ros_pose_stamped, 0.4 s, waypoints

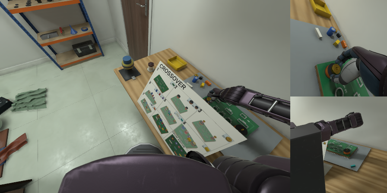R 423 -394 65, -1 0 -100, 92 -39 -1, 31, tips 12 18 104, 19 61 106, 6 61 105, -8 33 55, -18 33 48. Base. Camera 119 -3 570, 54 0 -84, 0 -100 0
pose: {position: {x: 0.4229, y: -0.3940, z: 0.0649}, orientation: {x: -0.834, y: -0.552, z: 0.002, w: 0.003}}
gripper: {position: 0.0305}
thumb: {thumb_x: 0.0124, thumb_y: 0.0180, thumb_z: 0.1043}
index: {index_x: 0.0195, index_y: 0.0614, index_z: 0.1056}
middle: {middle_x: 0.0057, middle_y: 0.0609, middle_z: 0.1054}
ring: {ring_x: -0.0082, ring_y: 0.0333, ring_z: 0.0549}
little: {little_x: -0.0183, little_y: 0.0332, little_z: 0.0484}
base: {forward: 0.0000, left: 0.0000, turn_left: 0.000}

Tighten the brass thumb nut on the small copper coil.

pose: {position: {x: 0.4242, y: -0.3949, z: 0.0655}, orientation: {x: -0.806, y: -0.592, z: -0.002, w: 0.001}}
gripper: {position: 0.0306}
thumb: {thumb_x: 0.0126, thumb_y: 0.0181, thumb_z: 0.1043}
index: {index_x: 0.0195, index_y: 0.0613, index_z: 0.1056}
ring: {ring_x: -0.0083, ring_y: 0.0334, ring_z: 0.0551}
little: {little_x: -0.0182, little_y: 0.0332, little_z: 0.0488}
base: {forward: 0.0002, left: 0.0001, turn_left: 0.000}
